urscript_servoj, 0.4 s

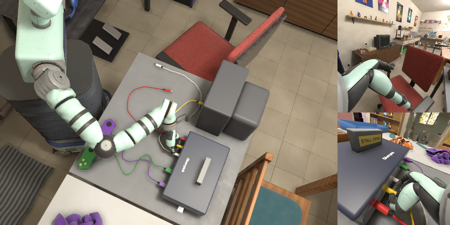R joints 52 65 -43 92 85 -132 -152, 557 -454 33, 47 -14 -87, -49 -86 -12, 0, tips 14 30 89, 15 48 92, 6 37 53. L joints 8 85 17 134 79 -60 113, 479 281 235, 36 -67 -65, -89 -45 -3, 81, tips 13 10 103, 18 -89 104, 3 -89 105. Torso joints 185. Base. Camera 398 -811 1305, 10 38 -92, 99 -13 5
servoj([0.9147, 1.1305, -0.7541, 1.6004, 1.4921, -2.2982, -2.6553]) # right
rq_move(254) # right
set_thumb([0.014, 0.030, 0.089]) # right
set_index([0.015, 0.048, 0.092]) # right
set_middle([0.006, 0.037, 0.053]) # right
servoj([0.1328, 1.4850, 0.3003, 2.3349, 1.3858, -1.0387, 1.9777]) # left
rq_move(0) # left
set_thumb([0.013, 0.010, 0.103]) # left
set_index([0.018, -0.089, 0.104]) # left
set_middle([0.003, -0.089, 0.105]) # left
set_torso([0.185])
set_base([0.000, 0.000, 0.0000])

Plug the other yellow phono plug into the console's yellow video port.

servoj([0.9100, 1.1361, -0.7535, 1.6147, 1.4957, -2.3002, -2.6473]) # right
rq_move(249) # right
set_thumb([0.014, 0.028, 0.090]) # right
set_index([0.015, 0.050, 0.092]) # right
servoj([0.1319, 1.4847, 0.3016, 2.3361, 1.3858, -1.0393, 1.9786]) # left
set_base([0.000, 0.000, -0.0003])
